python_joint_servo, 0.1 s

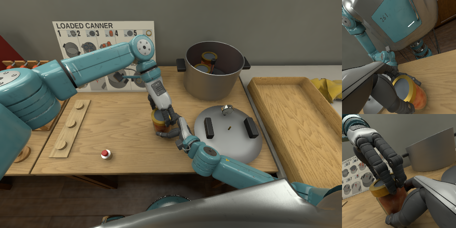R joints 6 29 -49 121 -37 -45 131, 432 -42 833, 48 76 -44, 85 -53 0, 67, tips 15 8 124, 24 89 126, 6 90 125. L joints 89 2 -89 62 118 -88 -94, 434 -41 903, 0 0 -100, 89 46 0, 73, tips 17 -2 124, 23 -90 125, 6 -91 125. Torso joints 278. Base. Camera 150 -15 1321, 56 -12 -82, -21 -98 0
right.servo_j([0.112, 0.500, -0.864, 2.105, -0.641, -0.793, 2.295])
right.gripper.move(0.067)
right.move_thumb(0.015, 0.008, 0.124)
right.move_index(0.024, 0.089, 0.126)
right.move_middle(0.006, 0.090, 0.125)
left.servo_j([1.548, 0.032, -1.561, 1.081, 2.061, -1.529, -1.649])
left.gripper.move(0.073)
left.move_thumb(0.017, -0.002, 0.124)
left.move_index(0.023, -0.090, 0.125)
left.move_middle(0.006, -0.091, 0.125)
torso.move(0.278)
base.move(0.000, 0.000, 0.000)

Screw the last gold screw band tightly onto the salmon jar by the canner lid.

right.gripper.move(0.052)
right.move_thumb(0.017, 0.041, 0.118)
right.move_index(0.023, 0.073, 0.125)
right.move_middle(0.006, 0.073, 0.123)
left.servo_j([1.544, 0.059, -1.556, 1.120, 2.056, -1.489, -1.589])
left.gripper.move(0.083)
left.move_thumb(0.016, 0.005, 0.124)
left.move_index(0.023, -0.097, 0.125)
left.move_middle(0.006, -0.098, 0.125)
